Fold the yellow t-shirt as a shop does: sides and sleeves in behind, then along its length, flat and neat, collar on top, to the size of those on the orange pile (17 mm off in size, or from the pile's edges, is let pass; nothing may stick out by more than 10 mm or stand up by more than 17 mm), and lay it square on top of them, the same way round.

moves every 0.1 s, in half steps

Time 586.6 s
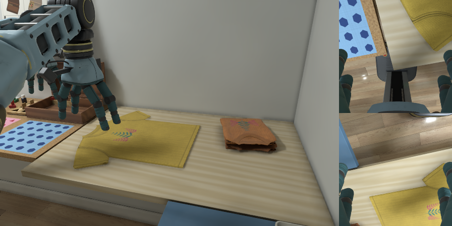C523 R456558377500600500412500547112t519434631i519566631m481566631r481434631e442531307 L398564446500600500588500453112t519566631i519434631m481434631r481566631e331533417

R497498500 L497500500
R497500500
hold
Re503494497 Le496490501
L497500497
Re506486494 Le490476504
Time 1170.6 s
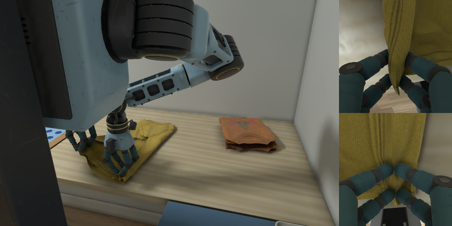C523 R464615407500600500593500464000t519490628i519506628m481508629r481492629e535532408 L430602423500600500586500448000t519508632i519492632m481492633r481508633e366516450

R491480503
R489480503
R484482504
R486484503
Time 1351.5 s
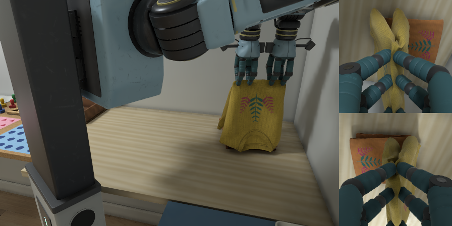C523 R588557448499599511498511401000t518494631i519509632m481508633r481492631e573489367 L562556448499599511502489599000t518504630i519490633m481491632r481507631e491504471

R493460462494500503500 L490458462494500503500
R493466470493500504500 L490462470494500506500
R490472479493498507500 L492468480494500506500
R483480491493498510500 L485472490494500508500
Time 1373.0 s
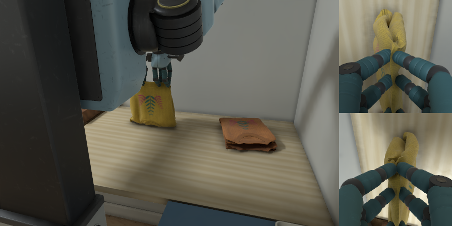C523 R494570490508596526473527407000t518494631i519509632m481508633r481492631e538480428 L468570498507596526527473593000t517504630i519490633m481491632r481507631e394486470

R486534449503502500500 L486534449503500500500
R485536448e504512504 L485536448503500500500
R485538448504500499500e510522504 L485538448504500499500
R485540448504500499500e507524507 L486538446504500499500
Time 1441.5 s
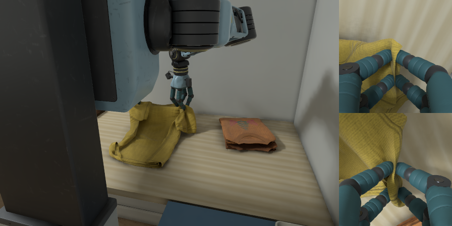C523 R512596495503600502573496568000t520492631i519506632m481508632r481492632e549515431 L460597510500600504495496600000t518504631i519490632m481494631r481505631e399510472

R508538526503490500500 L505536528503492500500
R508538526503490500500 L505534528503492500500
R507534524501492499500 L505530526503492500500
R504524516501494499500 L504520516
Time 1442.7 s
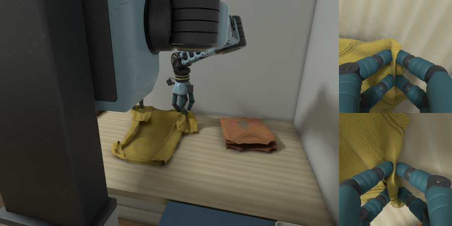C523 R514603500504600504569495573000t520492631i519506632m481508632r481492632e543520433 L461604516499600505491495599000t518504631i519490632m481494631r481505631e406517471

hold
L500498497
hold
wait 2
R500502500 L500502500501498499500
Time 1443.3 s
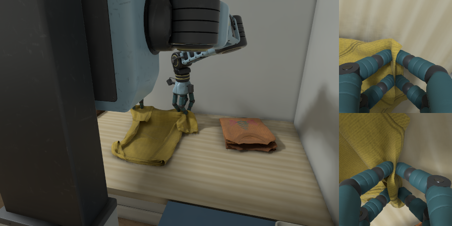C523 R514603500504600504569495572000t520492631i519506632m481508632r481492632e543520433 L461604516499600505491495599000t518504631i519490632m481494631r481505631e406517471

R503506503 L500506503
R503510506501498499500 L500510506503498500500
R504514507503498497500 L500514508
R504518510503498497500 L501518510504498501500
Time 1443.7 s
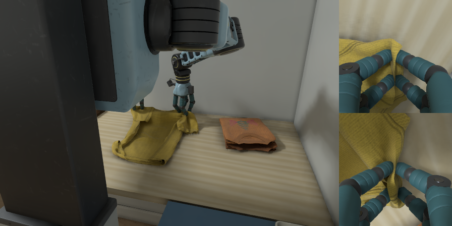C523 R515605501504600505568494573000t520492631i519506632m481508632r481492632e542521433 L462606518499600506490494599000t518504631i519490632m481494631r481505631e407518471

R504522510503498497500 L501522510
R504522510503498497500 L501524510506498500500
R506522509504498496500 L500524511506498500500
R503522506 L500522508
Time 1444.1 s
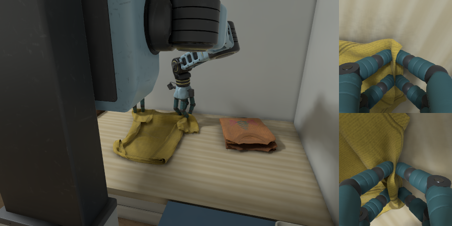C523 R515609504506600506567491573000t520492631i519506632m481508632r481492632e539524434 L462610520499600508489492599000t518504631i519490632m481494631r481505631e410521470

R503520503503498497500 L500520506
R503516503 L500516503503500500500
R501512501503500500500i500459464m500457463r500543463 L499514501t500470479i500543466m500540466r500461466
R500508500t498520487i500470477m500467476r500533476 Lt500480486i500533477m500529478r500472478
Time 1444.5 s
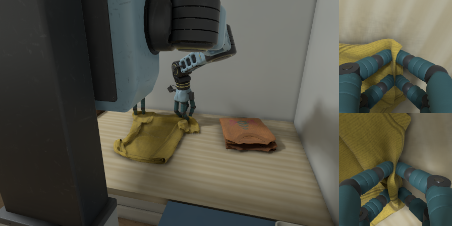C523 R516612505507600507567490573000t520492631i519506632m481508632r481492632e536526434 L462613521499600510489490599000t518504631i519490632m481494631r481505631e412524469

R500504497t499499497i500496494m500494494r500506494 L499504499t500503497i500507494m500504495r500498495
R501500499501500499500t499484500i500517499m500515499r500484499 L499500499t500519500i500487499m500483500r500519500
R503500500t498482501i500521500m500519499r500481499 L499500501t500522501i500482501m500480501r500522501
R504498501t499484502i500521501m500520500r500479500 L497498503t500519501i500481502m500480501r500521502
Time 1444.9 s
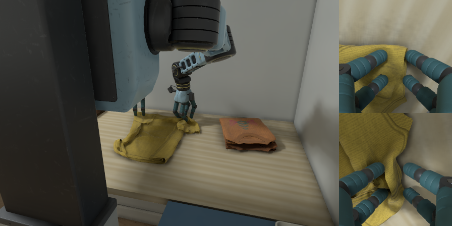C523 R516613505507599508567489573021t519479630i519517630m481518631r481482631e536526434 L462614522499600510489490599021t518519631i519483630m481483631r481518630e412524469

R504498501t499494501i500510501m500509500r500490500 L499498504t500508500i500491501m500490500r500509501
R506498503i500503500m500502500r500498500 L499498504t500501500m500497500
R504498501 L499498504
R504498501t500503499i500495499m500496499r500504499 L497498503m500501500r500499500
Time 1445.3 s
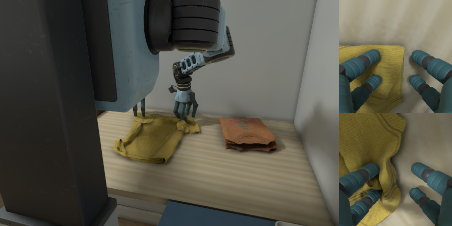C523 R517613506507599508567489573037t518473631i519527631m481526631r481474631e535527435 L462614523499600510488490599037t518527631i519474631m481473631r481527631e413525469

R504496501t500507498i500489498m500490498r500510498 L497498503
R503496503t500509498i500487497m500488497r500512497 L499496504
R503496503t500506499i500493499m500493499r500507499 L499496504
R503496503 L499494504
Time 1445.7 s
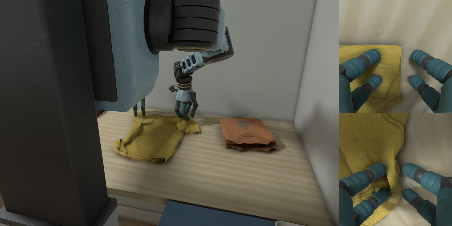C523 R518613507507599508567489573018t518482629i519516629m481516629r481483629e535527435 L462613524499600510489490599037t518526631i519474631m481474631r481526631e414526468

R504494501t500501501m500500501r500500501 L497494503
R503488500t500500501i500501501m500502501r500498501 L499488501
R503484500i500502501m500502501r500498501 L499484499
R503476497 L499476499
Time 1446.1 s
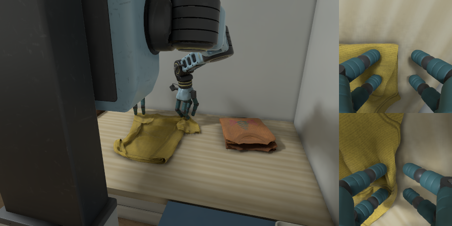C523 R518611508507599508567489573019t518482630i519517630m481518630r481482630e535526435 L462612525499600510489490599037t518526631i519474631m481474631r481526631e414525468

R500472494m500501501r500499501 L499470496
R497464491t500493501i500508501m500507501r500493501 L499464490
R493464490t500492501i500509501m500508501r500492501 L499462487
R494472491 L499472490
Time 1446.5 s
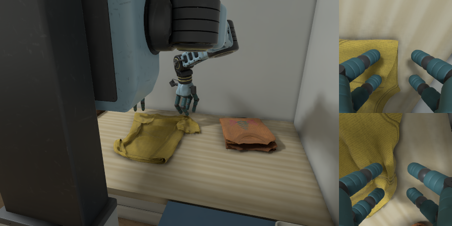C523 R518606507507599508567489573032t518476631i519524631m481524631r481476631e538523435 L462606524499599510489490599037t518526631i519474631m481474631r481526631e411521470

hold
hold
hold
R504494490499502501500t500505500i500496500m500495500r500505500 L494496491t500495500i500505500m500505500r500495500
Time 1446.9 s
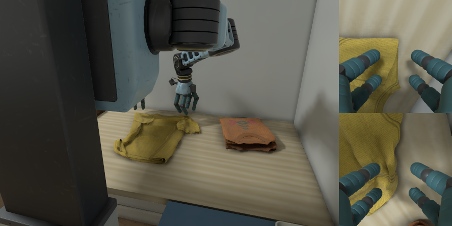C523 R518605507507599508567489573035t518474631i519526631m481526631r481474631e539522435 L462605524499600510489490599036t518526631i519474631m481474631r481526631e410520470

R506490483499506501500t500508498i500489497m500489497r500511497 L489490489
R509484477499510501500t500504500i500496500m500496500r500504500 L485486484t500497499i500505499m500504499r500495499
R507484473499510501500t500509498i500488497m500488497r500512497 L483484483t500489496i500518494m500517494r500482494
R509484472499512501500t500499500i500502501m500502501r500498501 L482486481t500495499i500507498m500507498r500493498
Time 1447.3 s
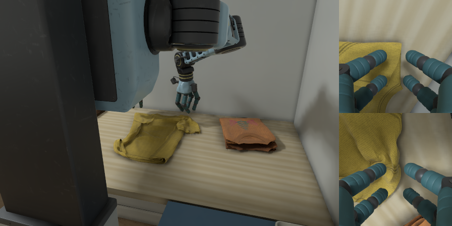C523 R519602503507600507571490570017t518483630i519516629m481516629r481484629e543520433 L459603522499599510489490599015t518517629i519486629m481485629r481514629e406517471

R510484470499512501500t500497500 L482484481497502500500t500491498i500513496m500513496r500487496
R510482470499512501500t500495501i500505502 L482484481t500505502i500492503m500492503r500508503e480480503
R512482469497514503500t500498501m500503501e527482488 L480482480
R513480465497516503500 L479482476i500490503r500510503
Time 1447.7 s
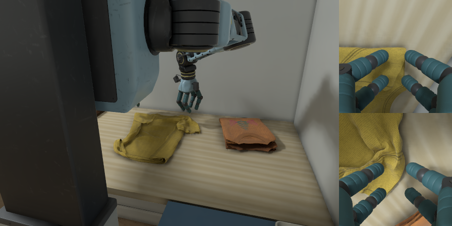C523 R521600499506600506576491565026t518479631i519521631m481520631r481480631e548517431 L457601519499600509489491599018t518518630i519484630m481483630r481516630e402514472

R512482461497518503500 L476482473497500500500
R510484456497518503500 L475484469
R510486453497520503500 L473486467497502500500
R510490451497522503500 L473488464497502500500
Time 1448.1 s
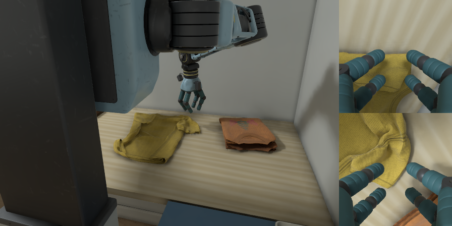C523 R522597492505600504582494556026t518479631i519521631m481521631r481479631e554514427 L453598515499600508490492599025t518521631i519479631m481479631r481520631e395510472

R512492446497522503500 L474492462496502499500
R510496442497524503500 L472494457
R509496441497526503500 L471496453494502500500
R508498436497526503500 L469496452
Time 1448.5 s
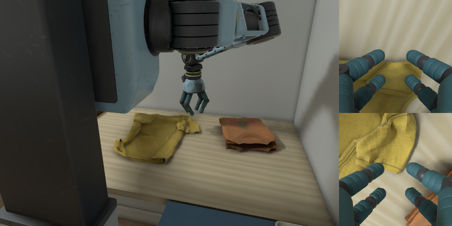C523 R524596481504600502591496542026t518479631i519521631m481521631r481479631e561512422 L447597507500600506491494599025t518521631i519479631m481479631r481521631e388508471

R508498434499528501500 L468498450496502501500
R506498432500528503500 L468498447496502501500
R505496431499528504500 L468498445494502500500
R504498429499528504500 L468496445
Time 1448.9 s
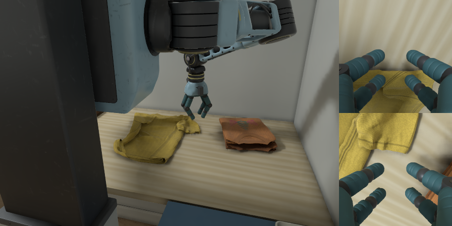C523 R525596470502600502596498527026t518479631i519521631m481521631r481479631e568511415 L442597498500600504492496600025t518521631i519479631m481479631r481521631e381506469

R502498428497530503500 L469498443496502499500
R499498428497530503500 L472498443496502499500e468490487
R496498431497528503500 L472498443494502500500
R495500432499526501500e520494469 L474500445
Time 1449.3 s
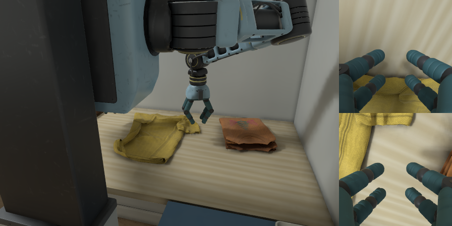C523 R525596459501600501599499511026t518479631i519521631m481521631r481479631e573511407 L437597490501600502493498600025t518521631i519479631m481479631r481521631e374504466

R494500433499524501500 L475500446496502501500
R492500435499522501500 L479500447e465518484
R489500438499520501500 L481500449e469514486
R489502440499518501500 L482500453e472514486
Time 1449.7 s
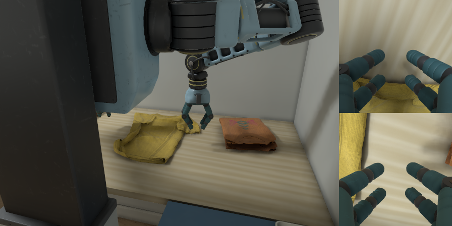C523 R524596447500600501600500496026t518479631i519521631m481521631r481479631e576510401 L433597480500600500494500600025t518521631i519479631m481479631r481521631e368506464

R489504443500516500500 L482502456e476504487
R492504446500516500500 L485502459e480506488
R493502450499514499500 L486502460e485504490
R492502455497514500500 L488502465
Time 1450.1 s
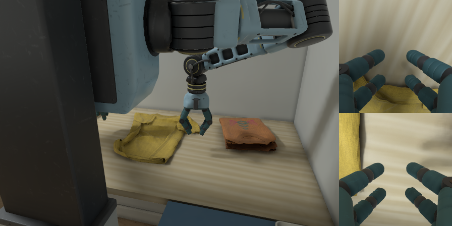C523 R522597438500600501599500487026t518479631i519521631m481521631r481479631e578511396 L430597473500600500494500600025t518521631i519479631m481479631r481521631e364506461

R492502457497512500500 L488502467
R492502460500510500500 L489502469e485516490
R492502463500510500500 L490502470e485516490
R490502465500510500500 L492502474e482514490
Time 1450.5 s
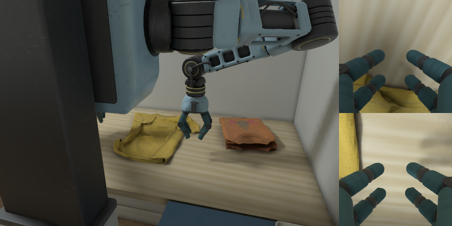C523 R521597432500600500598500481026t518479631i519521631m481521631r481479631e579512393 L429598468500600500494500600025t518521631i519479631m481479631r481521631e361508459

R490502467500508500500 L493502476e487508493
R493504470500508500500 L492502477e492504494
R493502473500506500500 L493500479
R496502482 L496500484
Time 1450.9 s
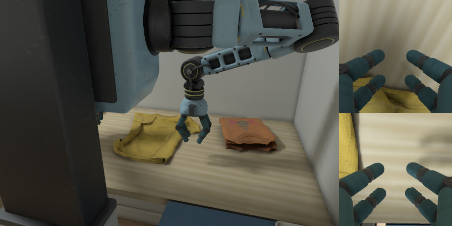C523 R520598427500600500597500476026t518479631i519521631m481521631r481479631e580513391 L427598465500600500494500600025t518521631i519479631m481479631r481521631e359509458

R497500489500502500500
hold
hold
hold
Re500514494
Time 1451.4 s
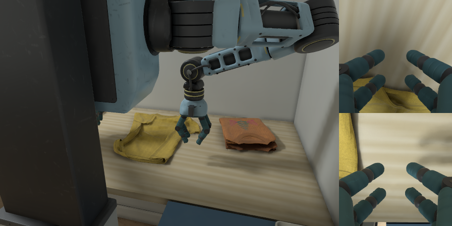C523 R519598426500600500597500475026t518479631i519521631m481521631r481479631e580513390 L427598464500600500494500600025t518521631i519479631m481479631r481521631e359509458

Re502534482
Re502548473
Re500552469
Re497552469
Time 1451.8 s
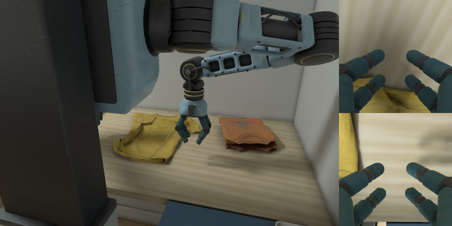C523 R519598426500600500597500476026t518479631i519521631m481521631r481479631e580519387 L427598464500600500494500600025t518521631i519479631m481479631r481521631e359509458

Re495550472
Re493550470
Re492550472
Re489550472
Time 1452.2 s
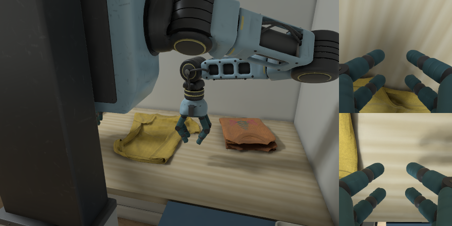C523 R519598426500600500597500475026t518479631i519521631m481521631r481479631e579528381 L427598464500600500494500600025t518521631i519479631m481479631r481521631e359509458

Re486552472
R499500499e483552472
Re479556470
Re473560467
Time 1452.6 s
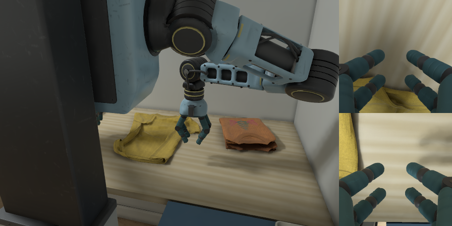C523 R519598426500600500597500475026t518479631i519521631m481521631r481479631e577537376 L427598464500600500494500600025t518521631i519479631m481479631r481521631e359509458

Re468564464
Rt500499500i500501500m500502500r500498500e461570463 Lt500502500i500498500m500499500r500502500
R499500504t500495500i500505500m500505500r500495500e465558476 L501500496500498500500m500498500
R497498514e476538498 L507498493500494500500t500502500i500498500r500502500
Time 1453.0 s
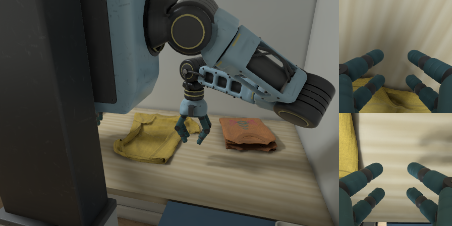C523 R519598427500600500597500475031t518476631i519523631m481524631r481476631e571548370 L427598464500600500493500600028t518522631i519478631m481478631r481522631e359510458

R496498524501500499500 L513496490500490500500
R495498530 L517496489500488500500
R494498531 L519496487500486500500
R494498534503500500500 L519496487500486500500
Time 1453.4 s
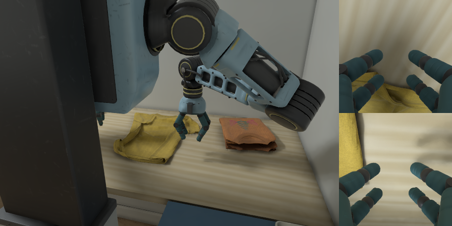C523 R518598432500600500597500475036t518474631i519526631m481526631r481474631e568551374 L430598462500600500486500599030t518523631i519477631m481477631r481523631e361510460

R493498535504500499500 L520496486500484500500
R494498540 L521498485500484500500
R492498544 L523498483500482500500
R491498548503500500500 L526498483500482497500
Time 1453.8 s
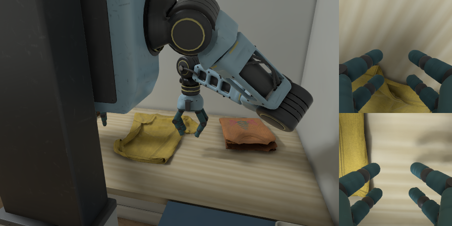C523 R518598438501600502597500475036t518474631i519526631m481526631r481474631e566554379 L433597460499600500477500597030t518523631i519477631m481477631r481523631e364510462

R490498552504500499500 L528496480500480497500
R488498556e487500549 L531498481500478500500
R488498562504500499500e487496555 L531498478500474500500
R489498566506500500500 L534498478500472500500
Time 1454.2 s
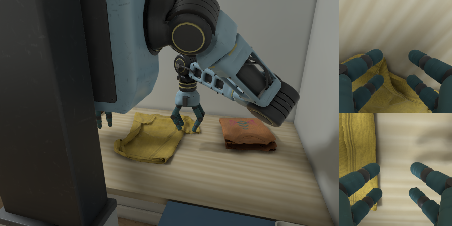C523 R516597450501600503597499475036t518474631i519526631m481526631r481474631e563555388 L439597456500600500463500593030t518523631i519477631m481477631r481523631e369512464

R488498571506500500500 L536498476500472500500
R487498572506500500500 L538498474500472500500e544506519
R485498576507500499500 L540498472499470499500e545506517
R485498579 L540500472500468497500
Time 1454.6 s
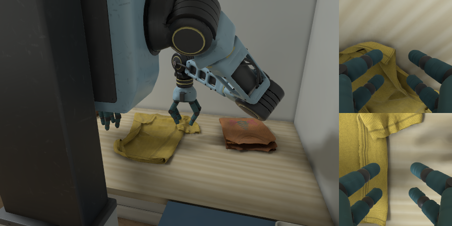C523 R514597463502600506597500475036t518474631i519526631m481526631r481474631e558555397 L446597452500600500447500585030t518523631i519477631m481477631r481523631e376513467

R484500583509498497500 L541500471499466499500
R484500586509498497500 L544502471500466500500
R482502588509498497500 L544504471500466500500
R482502590509498497500 L544506471501466499500
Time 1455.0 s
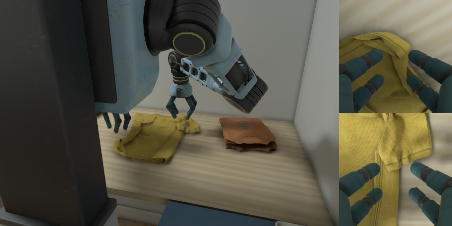C523 R511598478503600509597499476036t518474631i519526631m481526631r481474631e551554408 L454597447500600500431500572030t518523631i519477631m481477631r481523631e385516470

R482504590510498499500 L543506469500466497500
R481506589510498499500 L540508469499466499500e538536502
R481508583510498499500 L541510468499468499500e520594483
R481508580509498497500 L541512471500470500500e500656455
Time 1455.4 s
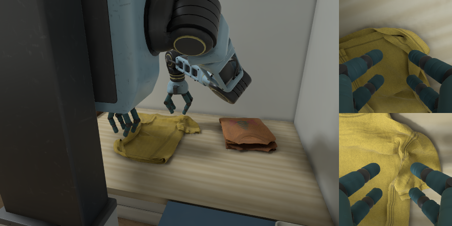C523 R509599492504599513597499477036t518474631i519526631m481526631r481474631e543551418 L460599443500600500419500559030t518523631i519477631m481477631r481523631e392523470

R484510575509498497500 L536514473501470499500e495682426
R484510569509498497500 L529516478501470499500e501666412
R485510562510498499500 L526516480501470499500e511634411
R485510556 L526516480500472500500e518608415
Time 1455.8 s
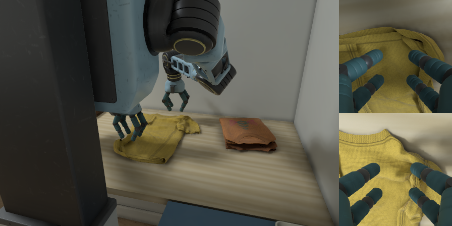C523 R506601506505598517598498478036t518474631i519526631m481526631r481474631e535547425 L467601438500600499409501542030t518523631i519477631m481477631r481523631e392551457

R488512551507500499500 L524518482501474501500e522586422
R487516547 L523520483503478500500e523568427
R488522542506500500500 L521524485503480500500e520554435
R487528538506500500500 L519530485501480499500e518544441
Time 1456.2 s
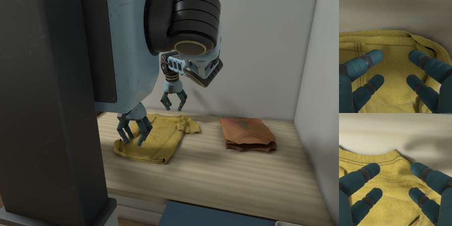C523 R504604514506598519598498478036t518474631i519526631m481526631r481474631e526543431 L470604436500600499405500530030t518523631i519477631m481477631r481523631e396564444

R490534530 L516536487501482499500e513534451
R494534523504500499500 L510538490501484499500e506526458
R496534513 L507536493e502518470
R497532506 L501536496
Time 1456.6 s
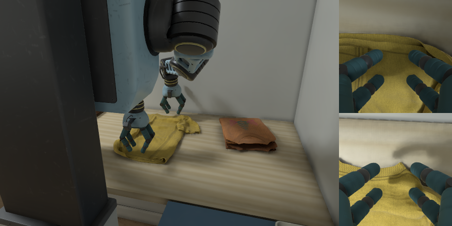C523 R503610519506598521598498478036t518474631i519526631m481526631r481474631e516538434 L473611434500600500402500520030t518523631i519477631m481477631r481523631e397570436

R497532500 L500532497
R500528494e443468508 L499532499
R500522492e452472502 L499524499
Re472484500 L499514499
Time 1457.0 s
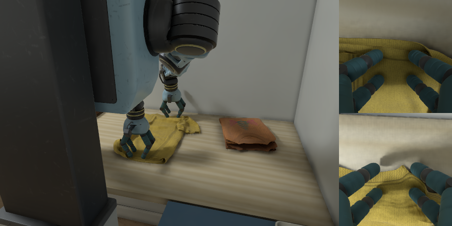C523 R503615519506597521598499478036t518474631i519526631m481526631r481474631e506534436 L473616434501600500402501520030t518523631i519477631m481477631r481523631e397571435

R501502493501500499500e489492500 L500504497500498500500
Re499498499
Lr500501500
hold
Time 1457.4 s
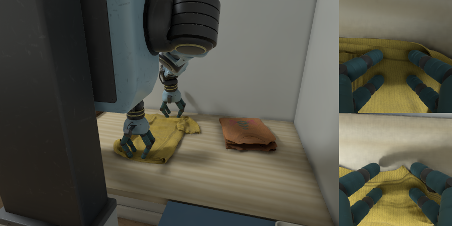C523 R503616519507597522598498478036t518474631i519526631m481526631r481474631e505532436 L473616434500600500402500519030t518523631i519477631m481477631r481523631e397570435

Rm500501500 Lt500500501
hold
L500504494
L499504490500502500500
L499504487t501501500
L497504483t501501500
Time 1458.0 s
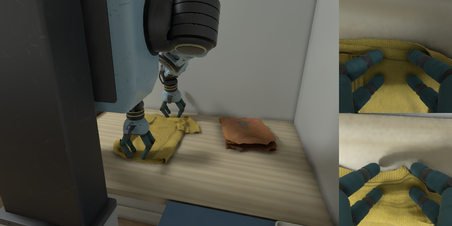C523 R503616519507597522598498478036t518474631i519526631m481526631r481474631e505532436 L473616433500600500402500520030t519523631i519477631m481477631r481523631e397570434

Rm500501501 L496504482
L496504479
L495504477500502500500
L495504474e497508483
